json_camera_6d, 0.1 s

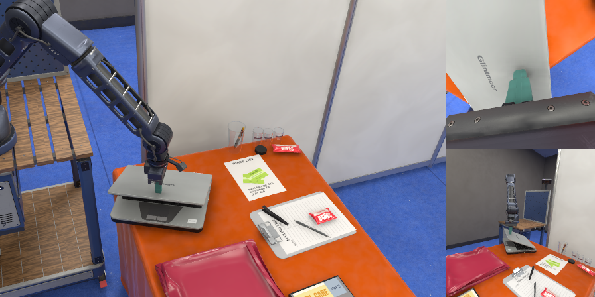R -221 139 1720, -7 77 63, -11 63 -77, 0. Camera 2087, 7 -77 -63
{"arm": {"position": [-0.221, 0.139, 1.720], "rotation": [0.992, 0.121, -0.039, -0.107, 0.625, -0.773], "gripper": 0.000}}

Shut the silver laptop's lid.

{"arm": {"position": [-0.226, 0.182, 1.736], "rotation": [0.992, 0.122, -0.039, -0.107, 0.623, -0.775], "gripper": 0.000}}
